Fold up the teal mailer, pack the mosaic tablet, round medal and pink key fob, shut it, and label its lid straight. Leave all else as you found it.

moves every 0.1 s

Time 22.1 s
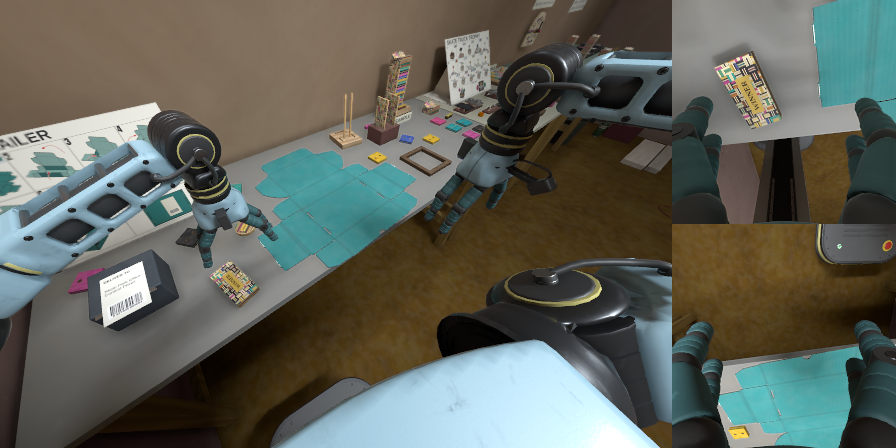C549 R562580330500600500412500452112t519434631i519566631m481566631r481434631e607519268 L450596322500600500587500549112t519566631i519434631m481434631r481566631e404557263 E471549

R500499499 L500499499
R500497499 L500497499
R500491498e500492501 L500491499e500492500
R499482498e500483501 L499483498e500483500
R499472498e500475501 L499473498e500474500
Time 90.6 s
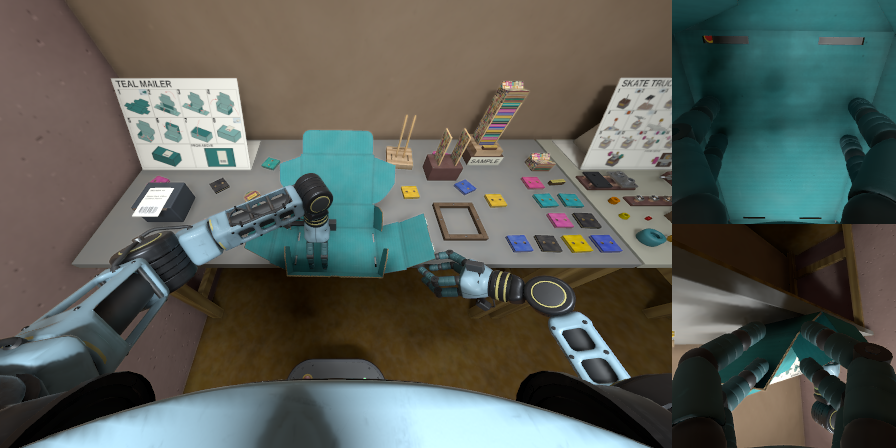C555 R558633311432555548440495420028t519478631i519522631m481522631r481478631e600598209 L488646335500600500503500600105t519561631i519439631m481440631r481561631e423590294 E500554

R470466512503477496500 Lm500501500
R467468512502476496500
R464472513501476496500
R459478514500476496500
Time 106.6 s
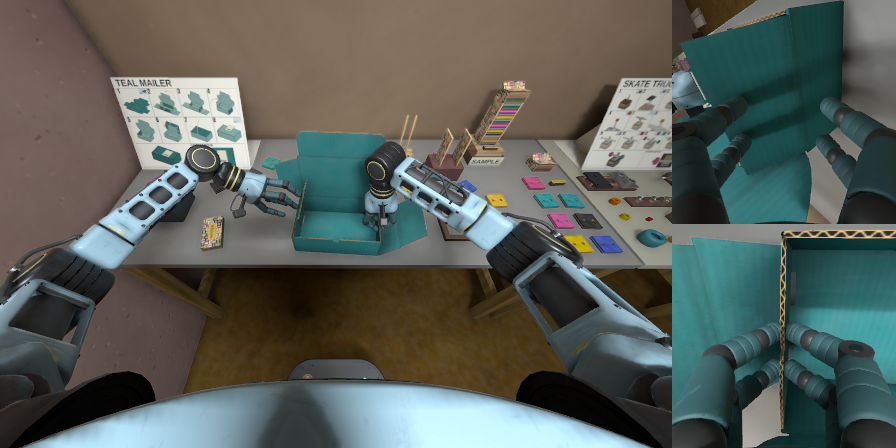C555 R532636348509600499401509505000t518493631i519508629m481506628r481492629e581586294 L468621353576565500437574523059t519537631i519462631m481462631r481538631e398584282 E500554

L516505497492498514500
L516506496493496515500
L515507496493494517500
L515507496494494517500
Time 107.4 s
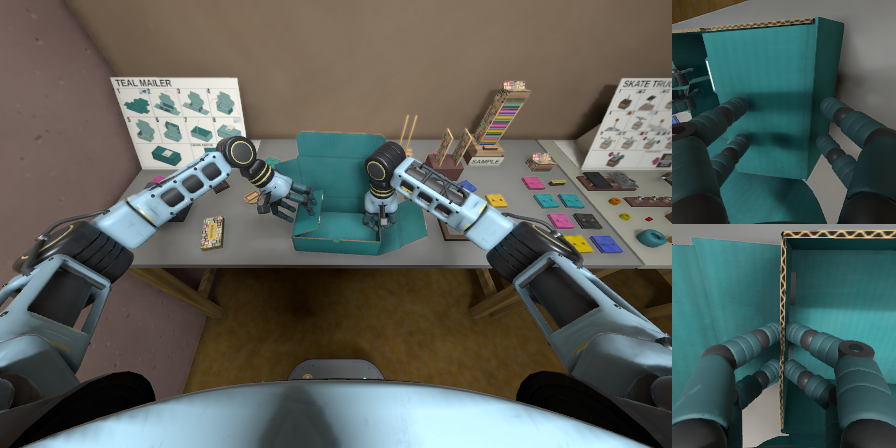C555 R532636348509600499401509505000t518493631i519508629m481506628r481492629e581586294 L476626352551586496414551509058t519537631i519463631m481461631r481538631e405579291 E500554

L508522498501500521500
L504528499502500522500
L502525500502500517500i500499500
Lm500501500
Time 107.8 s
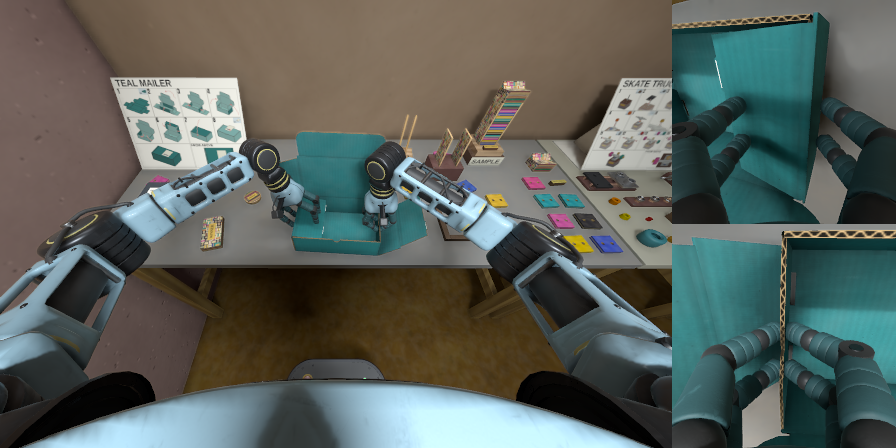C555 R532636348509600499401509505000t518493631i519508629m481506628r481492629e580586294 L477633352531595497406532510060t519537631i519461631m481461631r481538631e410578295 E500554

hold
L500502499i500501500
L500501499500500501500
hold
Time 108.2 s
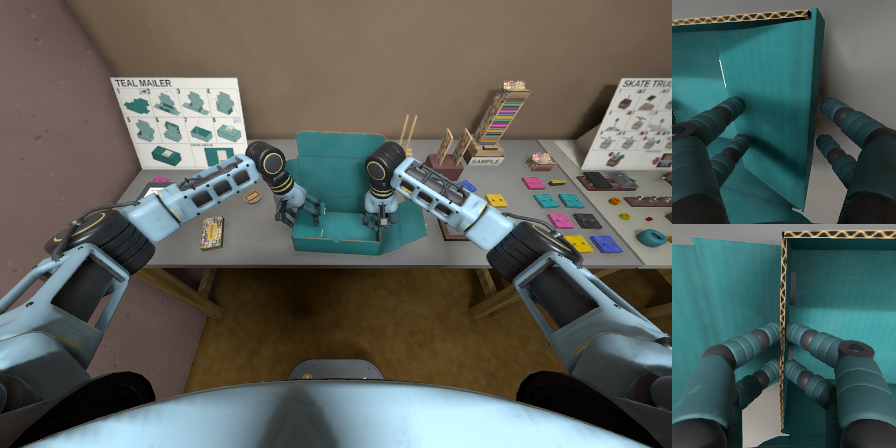C555 R532636348509600499401509505000t518493631i519508629m481506628r481492629e580586294 L477635352528596498405528511061t519537631i519460631m481462631r481538631e411578295 E500554

L500501499500500501500t500495500i500500499r500495500
L501504499500499505500
L502508498500498510500t500495500r500495500
L503512498500497514500t500495500r500495500
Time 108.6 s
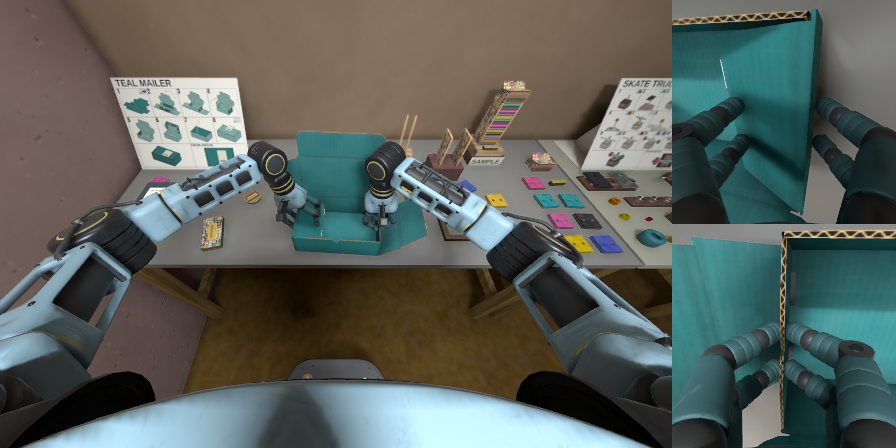C555 R532636348509600499401509505000t518493631i519508629m481506628r481492629e581586294 L477636351525597498404525510057t519533631i519460630m481461631r481534631e412578296 E500554

L503513498501497516500t500495500i500500501r500495500
L501512499501498514500t500499500r500495500
L500510499501499511500t500499499i500503500m500502500r500499499
L499509499501499508500t500494498i500511499m500510499r500492498
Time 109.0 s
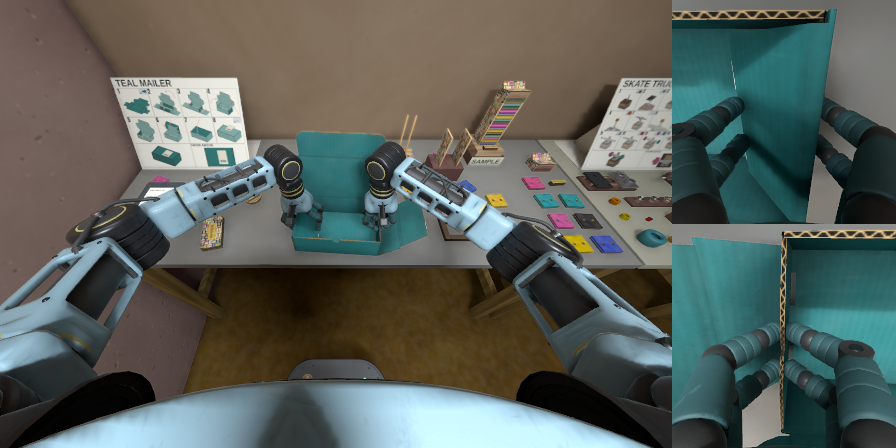C555 R532636348509600499401509505000t518493631i519508629m481506628r481492629e580586294 L477640351510599499401510507055t519531631i519460631m481461631r481531631e417578298 E500554

L498508500501500507500r500493499
L498508500500500507500t500494499m500509499r500492499
L498507500500500506500t500493500i500508500m500509500r500491499
L498505499500500503500t500493499i500508499m500509499r500490498
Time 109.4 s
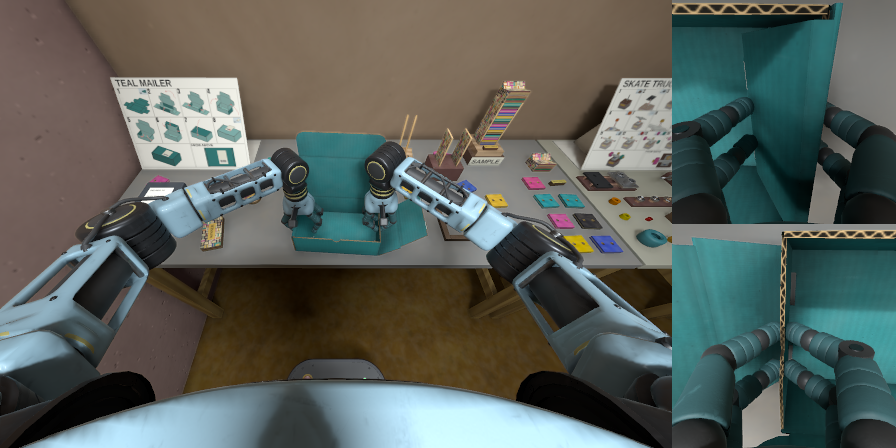C555 R532636348509600499401509505000t518493631i519508629m481506628r481492629e580586294 L476642351503600500400503507040t519525630i519469630m481469630r481525630e420578299 E500554

L497503499500500500500t500492499i500509499m500510499r500489498
L497502499500500497500t500491498i500510498m500510498r500487497
L497501500500500495500t500491498i500510498m500511498r500487497
L497500500500500492500t500490498i500510498m500511498r500486496
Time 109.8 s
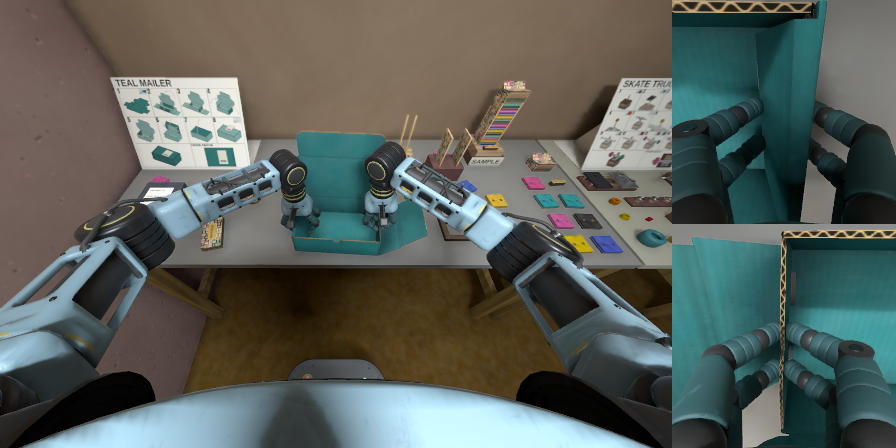C555 R532636348509600499401509505000t518493631i519508629m481506628r481492629e581586294 L475643351503600500400503507025t519518629i519477629m481477629r481518629e419578298 E500554

L496500500499500489500t500490498i500510498m500511498r500486496
L495499500499500486500i500511497m500513496r500486495
L494499500499500485500t500491497i500513496m500515495r500486495e481503490
L494499500499500484500t500492497i500515495m500516494r500486495e481503489
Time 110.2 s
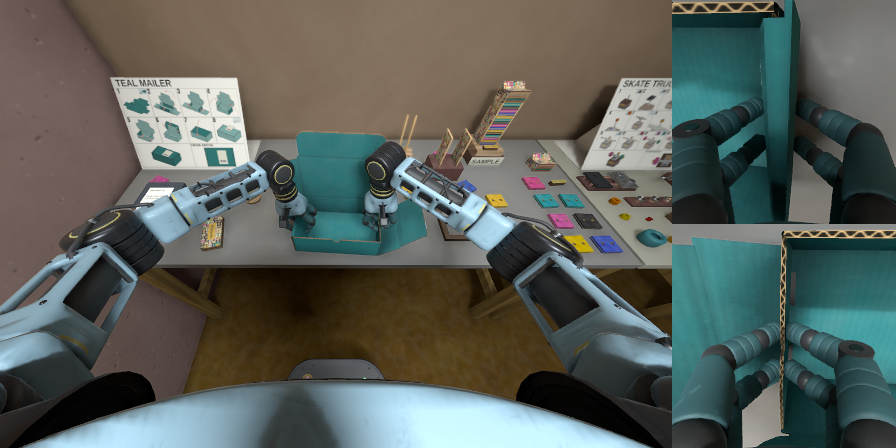C555 R532636348509600499401509505000t518493631i519508629m481506628r481492629e581586294 L473643351516599499402516507021t519515629i519478630m481478630r481514629e414580296 E500554

L494500500499500484500t500492497i500516495m500518494r500486495
L493500500499500484500t500492497i500518494m500520493r500485494
L493500500499500486500t500492497i500520493m500521492
L495501499500500496500i500521492m500523491r500485494
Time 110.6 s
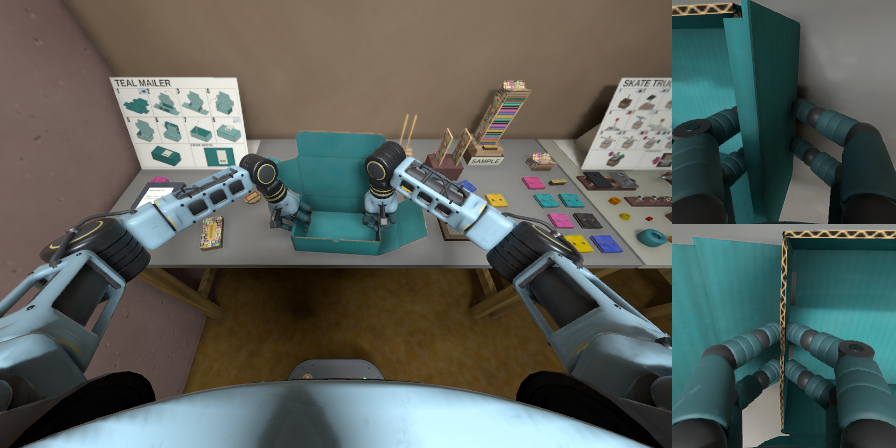C555 R531636348509600499401509505000t518493631i519508629m481506628r481492629e580586294 L472643351532595497406532507017t519511628i519479630m481479630r481511628e408581292 E500554

L498501499501500507500t500493497i500522491m500523490r500486493
L500501499501500517500t500493497i500522490m500523489r500486493
L501501500501500522500t500493497i500522490m500523489r500485493
L501502500501500524500t500492497i500522490m500523489r500483492
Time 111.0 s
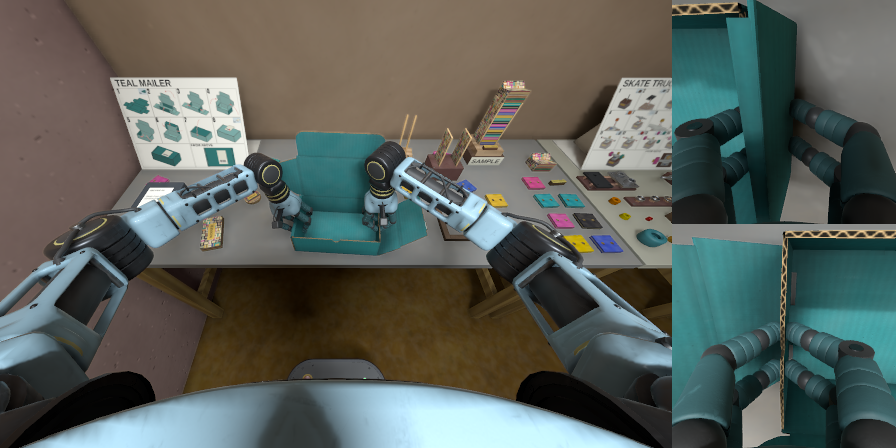C555 R531636348509600499401509505000t518493631i519508629m481506628r481492629e580586294 L472643351522598498403522507013t519511627i519481629m481482629r481510628e411580295 E500554

L501502500502500523500t500491496i500522490m500523489r500482491
L499503500502499518500t500489495i500522490m500523489r500480489
L498503500t500488494m500523489r500478487
Lt500487494i500522491r500477487
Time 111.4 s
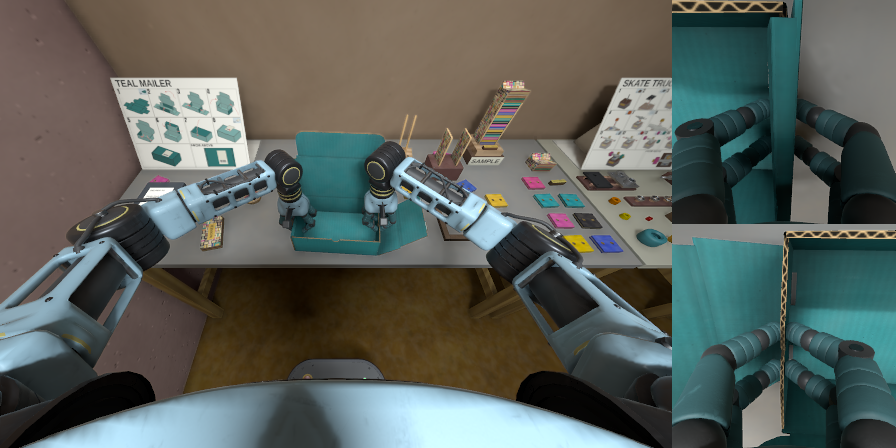C555 R531636348509600499400509505000t518493631i519508629m481506628r481492629e580586294 L472643352502600500400502507011t519511628i519484627m481484627r481511628e417578298 E500554

Lt500486493m500523490r500476486
Li500520492m500521490
Lt500490495i500515493m500517492r500480488
Lt500492497i500513495m500514494r500484491
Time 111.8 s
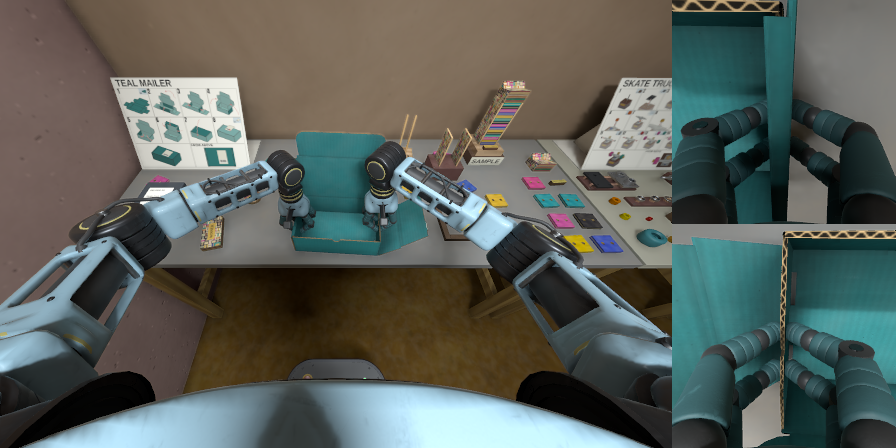C555 R532636348509600499401509505000t518493631i519508629m481506628r481492629e580586294 L472643352501600500400501507004t519508627i519488626m481488626r481508627e417578298 E500554

Lt500497499i500505498m500506498r500494497
Lt500501500i500499500m500499500r500501500
Lt500503500i500497500m500497500r500503500
Lt500505500i500496500m500496500r500505500
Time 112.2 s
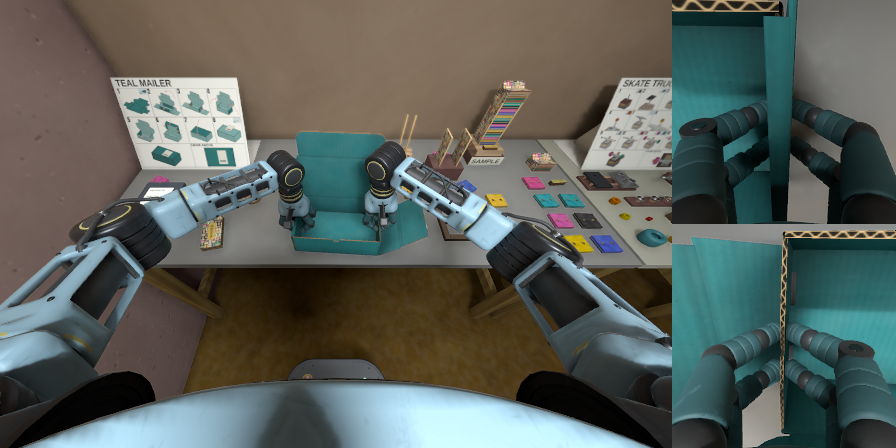C555 R532636348509600499401509505000t518493631i519508629m481506628r481492629e580586294 L472643352500600500400500507008t519510627i519486627m481486627r481510628e418578298 E500554

Lt500517502i500484502m500484502r500518502
Lt500517503i500480504m500480504r500518503
Lt500513503i500486504m500485504
Lt500506502i500495502m500495502r500508502
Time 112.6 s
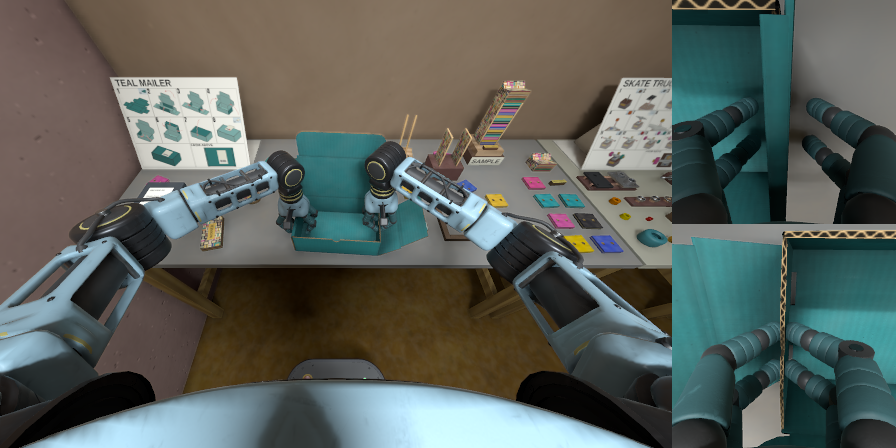C555 R532636348509600499401509505000t518493631i519508629m481506628r481492629e580586294 L472644352500600500400500507041t519527630i519470630m481469630r481526630e418578298 E500554

Lt500503501r500504501
hold
hold
L501498499t500501500r500501500
L502489499500500498500
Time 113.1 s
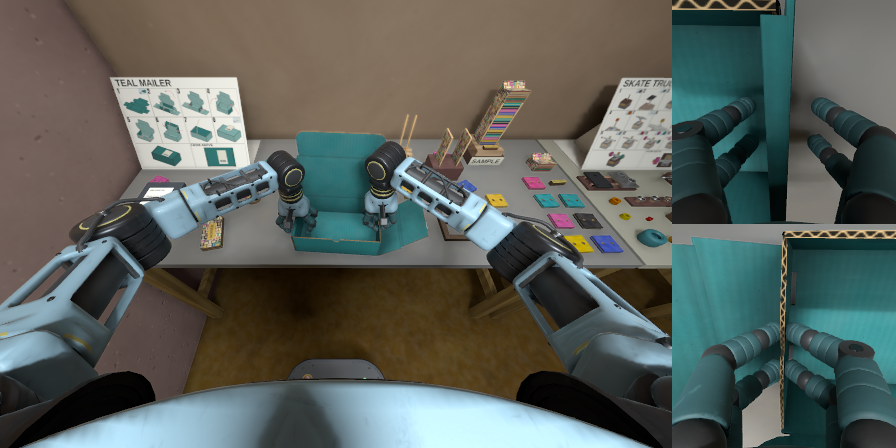C555 R532636348509600499401509505000t518493631i519508629m481506628r481492629e580586294 L472643352500600500400500507045t519530631i519469631m481469631r481530631e418578298 E500554

L503477499499500496500
L503467499499500494500
L502462499499501494500
L500461499500501495500e490485501
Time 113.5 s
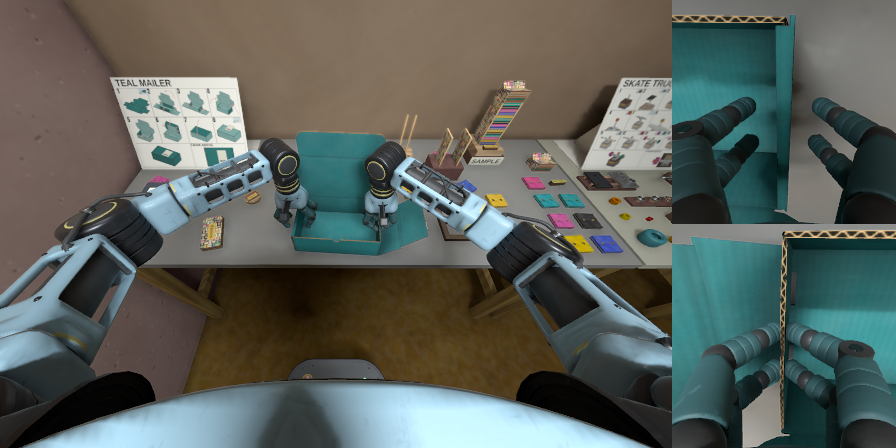C555 R532636348509600499401509505000t518493631i519508629m481506628r481492629e580586294 L473634351506600500400506507045t519530631i519469631m481469631r481530631e415576298 E500554

L496461500500500496500
L488469500500500496500
L479479501
L480489501499500498500
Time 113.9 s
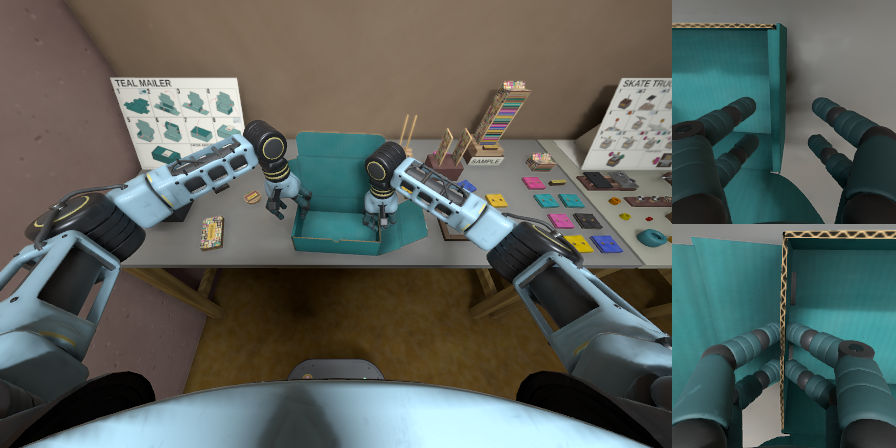C555 R532636348509600499401509505000t518493631i519508629m481506628r481492629e580586294 L469625352510600500401510507045t519530631i519469631m481469631r481530631e411572297 E500554

L486495501
hold
hold
L500500499500500500500
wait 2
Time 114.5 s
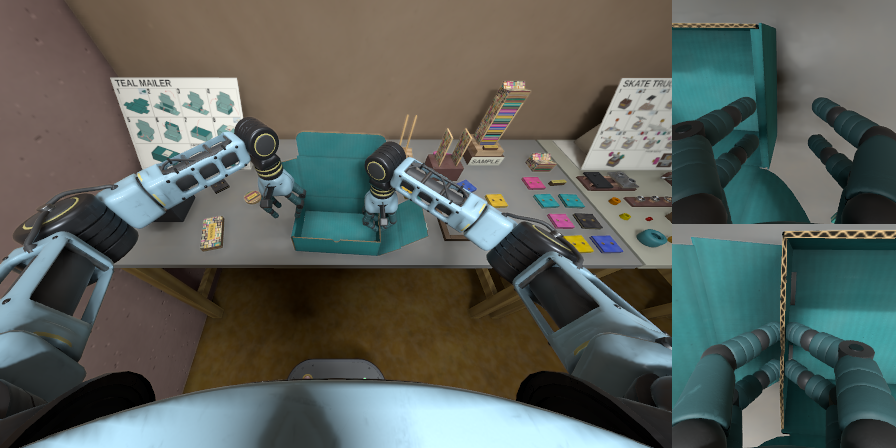C555 R532636348509600499401509505000t518493631i519508629m481506628r481492629e580586294 L466624352510599499401510507045t519530631i519469631m481469631r481530631e408571296 E500554

L499504499
L498509499
L498514499
L499517499
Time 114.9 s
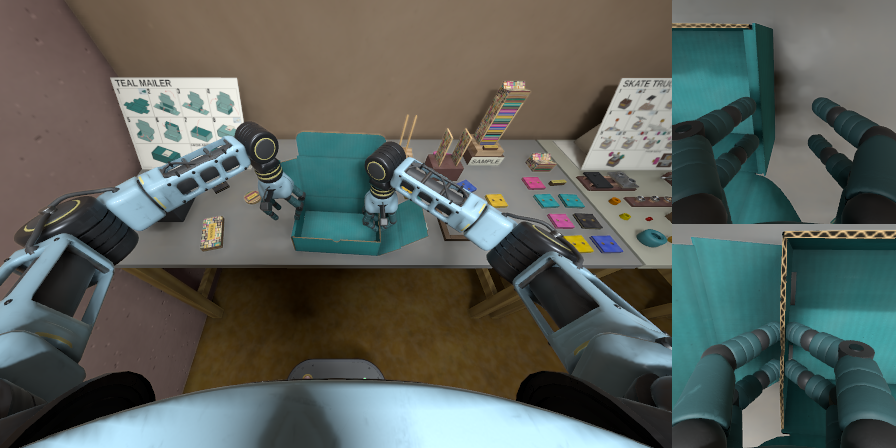C555 R532636348509600499401509505000t518493631i519508629m481506628r481492629e580586294 L466627352510599499401510507045t519530631i519469631m481469631r481530631e408572296 E500554

L500518500
L499518500
L499518499m500500501
L499514500i500500501
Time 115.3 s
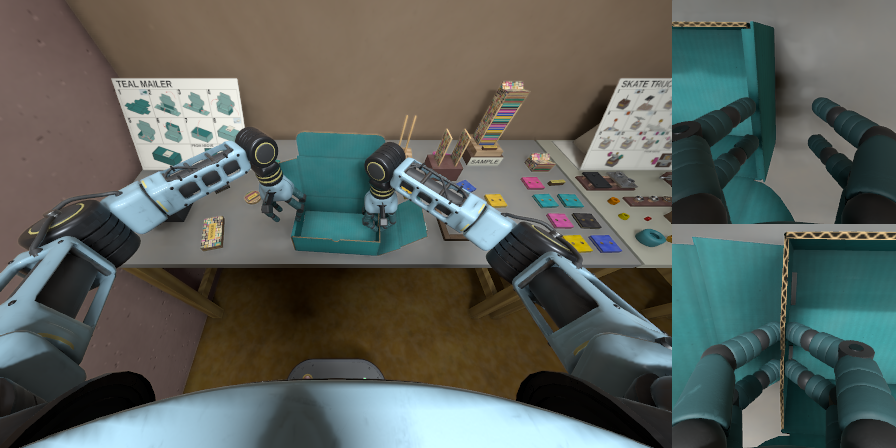C555 R531636349509600499401509505000t518493631i519508629m481506628r481492629e580586295 L466629353513599500401513507045t519530631i519469630m481469630r481530631e408573297 E500554

L500495500499502499500i500500502
L502476500499503497500m500501502
L502466501500504497500i500505501m500505501
L502472499
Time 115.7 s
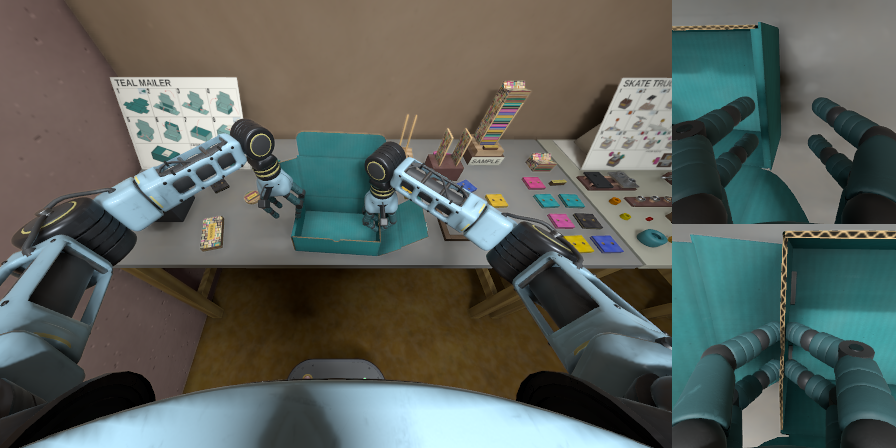C555 R532636348509600499401509505000t518493631i519508629m481506628r481492629e580586294 L467625352515599499402515509046t519530631i519468632m481469632r481530631e408572295 E500554

Li500501500m500501500
Lm500500499
L501499499500500500500
Li500500499
Rt500506498i500493497m500492497r500508497 L502500499t500504500i500496499m500495500r500505500
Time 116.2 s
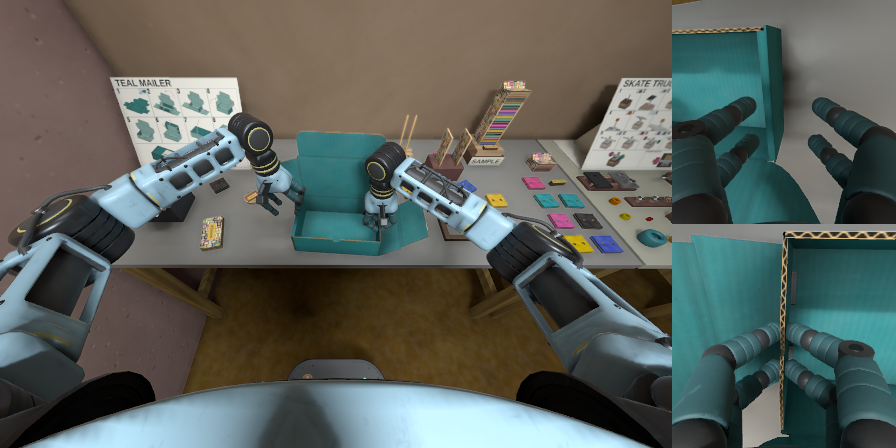C555 R532636348509600499401509505000t518493631i519508629m481506628r481492629e580586294 L467621352515599499402516511045t519530631i519470632m481470631r481530631e407571296 E500554

R500500499t500502499i500497499m500497499r500503499 L508499498t500516500i500484500m500484500r500517500
R500498499t500499500i500501500m500501500r500499500 L517498496500500501500t500526500i500473500m500473500r500527500
R500497499t500497500i500503500m500503500r500497500 L524497494501501502500t500522500e514497509
R501496499t500496500i500504500m500504500r500496500 L528497492501501503500e517497510
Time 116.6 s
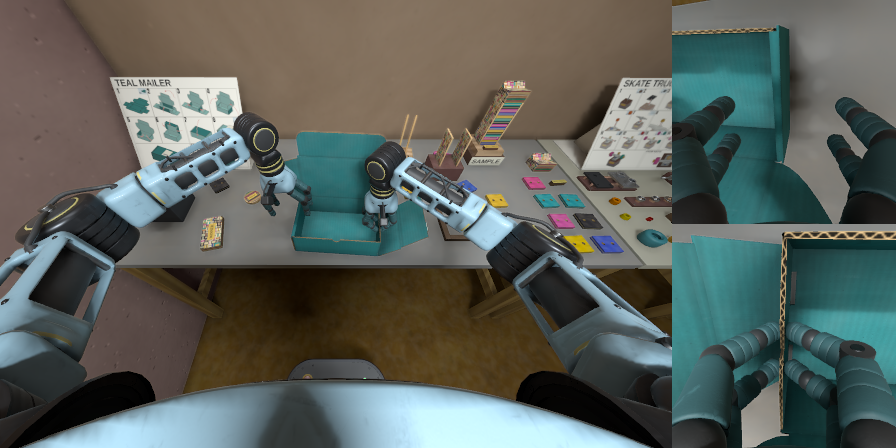C555 R532636348509600499401509505002t518491631i519509629m481508628r481490629e580586294 L471621351515599499402515511089t519553632i519448632m481448632r481552632e409571297 E500554

R502489499 L529496492501501503500e518496510
R503479498500500501500t500495500r500499500 L530496492500501503500
R506464497501500506500i500502501m500502502r500499501 L529497492500502503500
R510452495502499512500i500502501m500503502r500498501 L529497492500502503500
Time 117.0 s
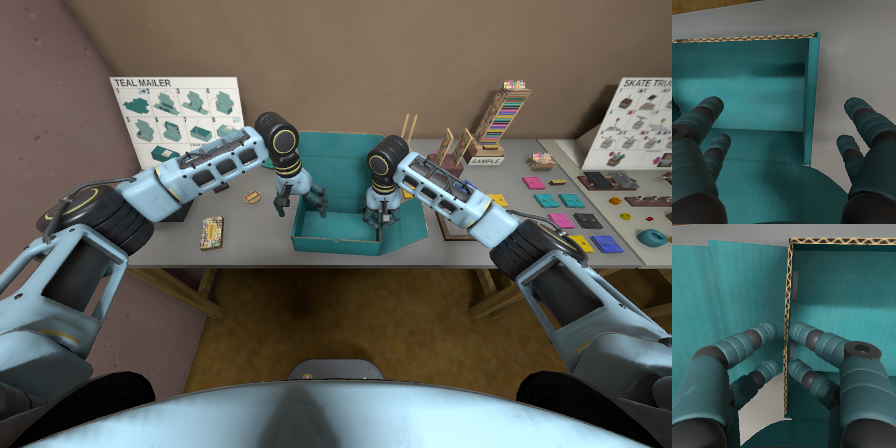C555 R532630347507600499400507505010t518486631i519512629m481511629r481488630e582585294 L479620349511599499401511512099t519557631i519442631m481442631r481558631e415570300 E500554

R519449494506500519500i500502501m500503502 L529498492501502503500
R528451494510501525500i500502501m500503501r500498501 L529501492501501503500
R537459494513502528500 L526507493501501503500
R543466494514502529500e561497450 L523514495500501503500
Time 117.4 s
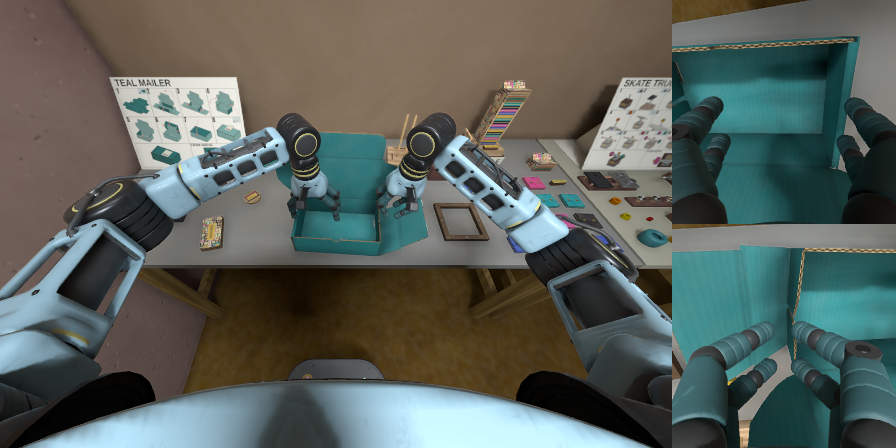C555 R538615346484598508401484505013t518485631i519514631m481514631r481486631e596583287 L488620347508600499401508514099t519557631i519442631m481442631r481558631e422570302 E500554

R549480493515502529500 L516520497500501503500
R554494493515503530500 L509525498500500503500
R558505493515503530500 L504528499501500503500
R559510493515503529500 L501529500
